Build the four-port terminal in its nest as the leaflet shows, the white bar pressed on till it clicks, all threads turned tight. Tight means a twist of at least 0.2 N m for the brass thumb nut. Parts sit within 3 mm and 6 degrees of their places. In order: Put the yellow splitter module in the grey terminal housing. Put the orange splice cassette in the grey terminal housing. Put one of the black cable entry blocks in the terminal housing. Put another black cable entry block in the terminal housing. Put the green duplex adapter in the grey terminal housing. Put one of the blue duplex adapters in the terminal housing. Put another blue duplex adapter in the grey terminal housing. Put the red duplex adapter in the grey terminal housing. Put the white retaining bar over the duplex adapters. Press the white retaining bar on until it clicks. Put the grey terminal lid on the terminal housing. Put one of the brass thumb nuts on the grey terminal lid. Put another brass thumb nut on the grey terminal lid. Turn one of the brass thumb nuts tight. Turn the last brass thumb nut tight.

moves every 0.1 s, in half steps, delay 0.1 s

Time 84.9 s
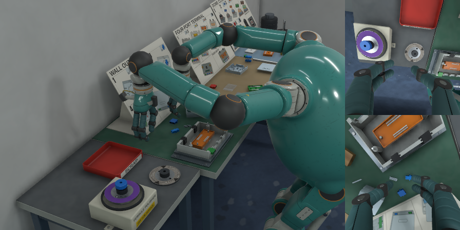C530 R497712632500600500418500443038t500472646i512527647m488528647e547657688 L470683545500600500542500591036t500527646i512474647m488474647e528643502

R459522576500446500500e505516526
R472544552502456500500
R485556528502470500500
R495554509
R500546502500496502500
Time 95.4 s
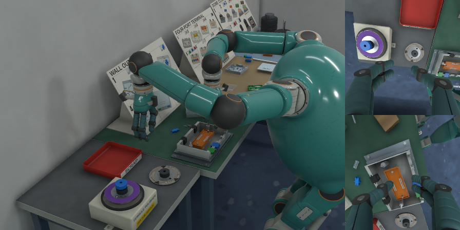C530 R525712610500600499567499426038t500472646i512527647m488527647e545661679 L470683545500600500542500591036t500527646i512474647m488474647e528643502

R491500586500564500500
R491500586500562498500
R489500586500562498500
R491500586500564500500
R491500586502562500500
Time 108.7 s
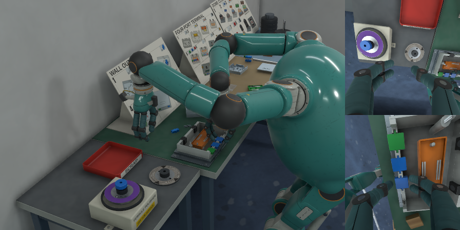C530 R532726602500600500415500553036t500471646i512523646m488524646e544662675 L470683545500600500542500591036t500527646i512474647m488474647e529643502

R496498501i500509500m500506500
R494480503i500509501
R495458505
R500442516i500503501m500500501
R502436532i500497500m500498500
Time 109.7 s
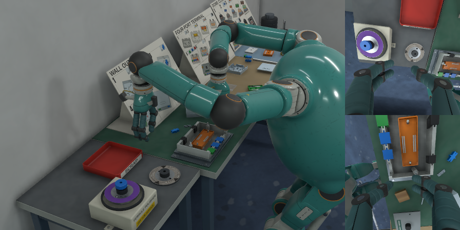C530 R532711626500600500414500551039t500472645i512528647m488527647e552655701 L470683545500600500542500591036t500527646i512474647m488474647e529643502

R503500621502496500500
R503500623502496500500
R503500623
R503500623500496498500
R503500623
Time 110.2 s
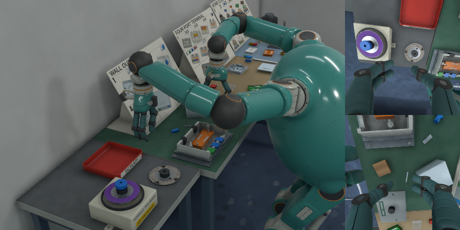C530 R533711656499600500413499548039t500472645i512527647m488527647e566656723 L470683545500600500542500591036t500527646i512474647m488474647e529643502

R503500621502496500500
R503500623502496500500e584494556
R503500623502496500500e583492548
R503500623502496500500e577496539
R503502623500496500500e570498529
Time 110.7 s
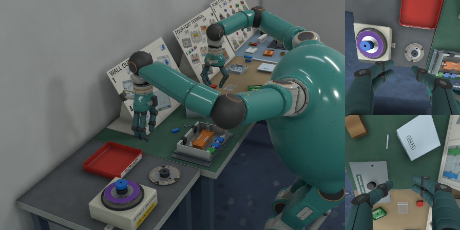C530 R534711690499600500411499545039t500472645i512527647m488527647e589656741 L470683545500600500542500591036t500527646i512474647m488474647e529643502

R503500621500496500500
R504504614
R503510602502496500500
R502530576
R502550550
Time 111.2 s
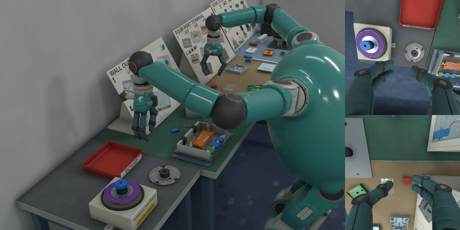C530 R536713724500600500409500541039t500472645i512527647m488527647e607657748 L470683545500600500542500591036t500527646i512474647m488474647e528643502

R501556526
R501552508
R500540500
R500528500
R500514498
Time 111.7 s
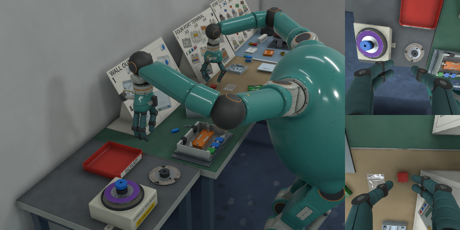C530 R536726729500600500409500541039t500472645i512527647m488527647e608662748 L470683545500600500542500591036t500527646i512474647m488474647e528643502

R500504498
hold
R500500500
R500502500500498500500
R500506502
R500512502
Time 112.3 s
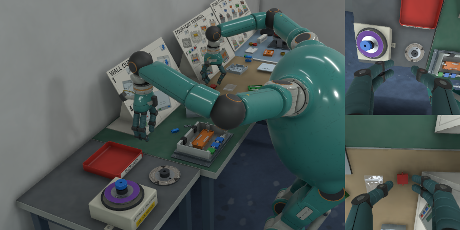C530 R536728729500600500409500541039t500472645i512527647m488527647e607663748 L470683545500600500542500591036t500527646i512474647m488474647e528643502

R500516500
R500518500
R500516500e500498500
R500512500
R500508500
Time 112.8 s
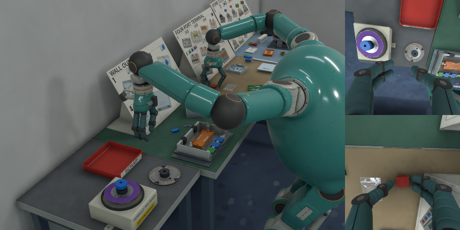C530 R536732729500600500409500541039t500472645i512527647m488527647e607663748 L470683545500600500542500591036t500527646i512474647m488474647e528643502

R500508500
hold
hold
Rt500505500i500495500m500495500
hold
Rm500495500
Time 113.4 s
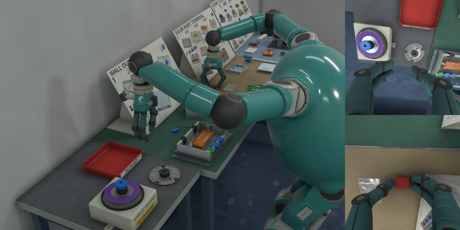C530 R536733729500600500409499541038t500472645i512527647m488527647e607664748 L470683545500600500542500591036t500527646i512474647m488474647e528643502

Rt500505500i500495500m500495500
Rt500505500i500495500m500495500
Rt500505500i500495500m500495500
Rt500506500i500495500m500495500
Ri500495500m500495500
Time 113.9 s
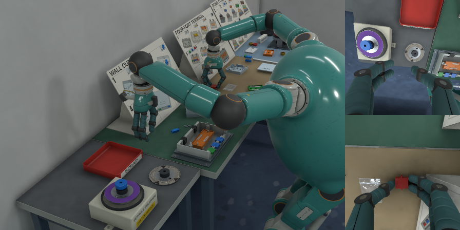C530 R536733729500600500409500541027t500475646i512520647m488519647e607664748 L470683545500600500542500591036t500527646i512474647m488474647e528643502

Rt500503499i500499500m500499500
Rt500506498i500497499m500497499
Rt500509497i500496498m500496498
hold
R498492502t500509497i500495498m500495498
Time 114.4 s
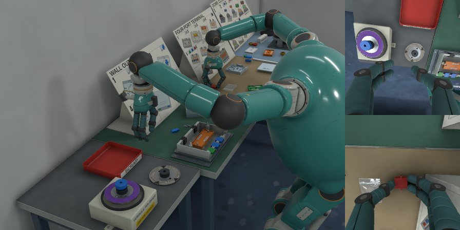C530 R536733729500600500409500541025t500476646i512518647m488517647e607664748 L470683545500600500542500591036t500527646i512474647m488474647e528643502

R498472502
R498446500
R500428498t500508498
R501424480
R499428448500502500500
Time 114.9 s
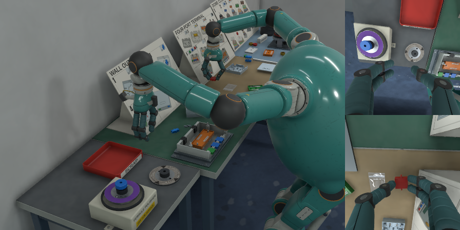C530 R536720728499600500409499541024t500477646i512518647m488518646e608660748 L470683545500600500542500591036t500527646i512474647m488474647e528643502

R499450415
R500478391500502500500e458490487
R501496379e445496483
R500500377498502500500e437502478
R502500377e430502471
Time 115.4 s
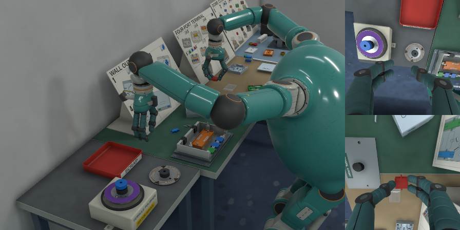C530 R536712702499600501409499542024t500477646i512518647m488518646e599656745 L470683545500600500542500591036t500527646i512474647m488474647e528643502

R502498377500502500500e421502462
R503500379e418500454
R501502379498502500500e416500444
R501500379498504500500e417498436
R503500379e418498428
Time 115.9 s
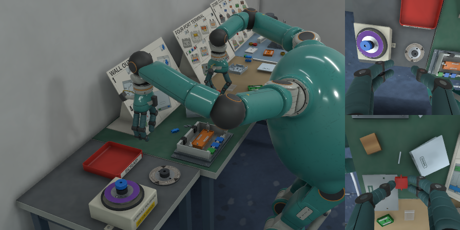C530 R536712668499600501410499544024t500477646i512518647m488518646e577656733 L470683545500600500542500591036t500527646i512474647m488474647e528643502

R502500377e421496417
R501500379498502500500e426498407
R501500379e436494405
R501502383498502500500
R502500389
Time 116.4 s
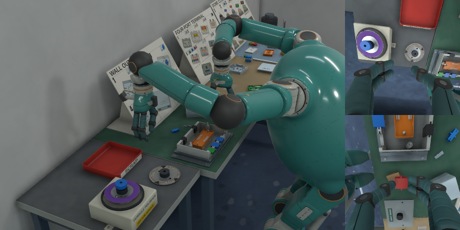C530 R537712635499600501411499546024t500477646i512518647m488518646e556655709 L470683545500600500542500591036t500527646i512474647m488474647e528643502

R502504401500502500500
R500514419
R500528439498502500500
R501538462
R501538480
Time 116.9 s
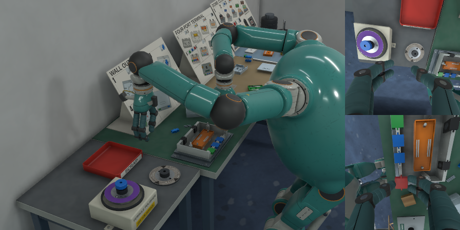C530 R537716612500600501412500547024t500477646i512518647m488518646e547656686 L470683545500600500542500591036t500527646i512474647m488474647e528643502

R501532492
R500522498
R500512500
hold
hold
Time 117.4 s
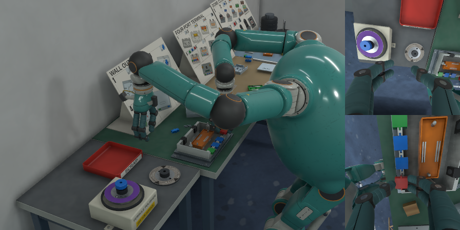C530 R537722610500600500412500547024t500477646i512518647m488518646e546660684 L470683545500600500542500591036t500527646i512474647m488474647e529643502

hold
R498502500500498500500
R494504501500494500500
R494506499502494500500
R498506500
R502504502
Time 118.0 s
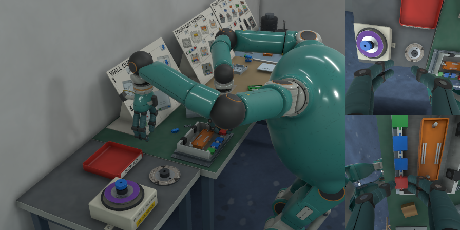C530 R536723610500600501410499544024t500477646i512518647m488518646e546661683 L470683545500600500542500591036t500527646i512474647m488474647e529643502

R502504502
R500506502
R500508500
R500508500
R500508500
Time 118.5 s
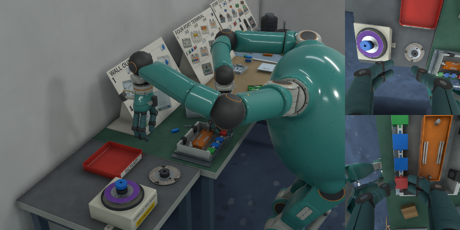C530 R536725610500600501410499544024t500477646i512518647m488518646e546662684 L470683545500600500542500591036t500527646i512474647m488474647e529643502

R500510500
R500510500
R500506500
R500504500
hold
R500500500
hold
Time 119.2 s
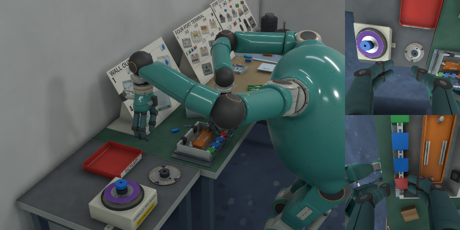C530 R536727610500600501410499545024t500477646i512518646m488518646e545663683 L470683545500600500542500591036t500527646i512474647m488474647e529643502

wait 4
Rt500506499i500496499m500496499
Rt500502500i500498500m500498500
Rt500499500i500501500m500501500
Rt500498500i500502500m500502500
Rt500497500i500504500m500504500
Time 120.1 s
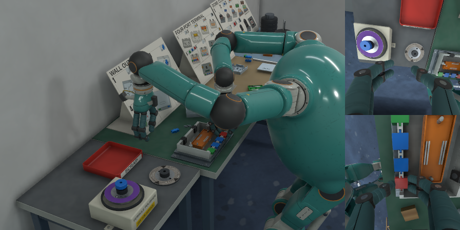C530 R536726610500600501410499545025t500476646i512519647m488518647e545663683 L470683545500600500542500591036t500527646i512474647m488474647e529643502

Rt500496500i500504500m500504500
Ri500505500m500505500
Rt500499500i500505500m500504500
Ri500505500
Ri500505500
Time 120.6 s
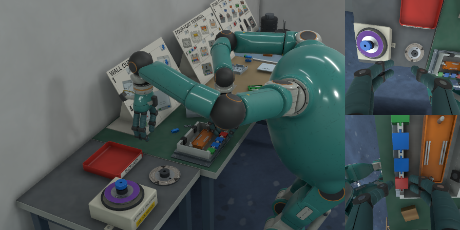C530 R536726610500600501410499544034t500472646i512523646m488524647e545663683 L470683545500600500542500591036t500527646i512474647m488474647e529643502

R498496500
R498478500i500505501
R501456504i500505501
R506440515500496500500i500501501
R514436534500490500500i500499500
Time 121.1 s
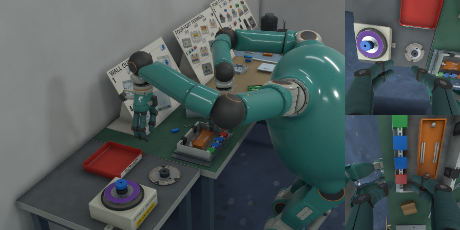C530 R536720611499600501410499544037t500473646i512528647m488525647e546660684 L470683545500600500542500591036t500527646i512474647m488474647e528643502

R526454565500484500500i500498500
R538478594500478498500
R546492611500474498500
R547498615500474498500
R547500615502474498500
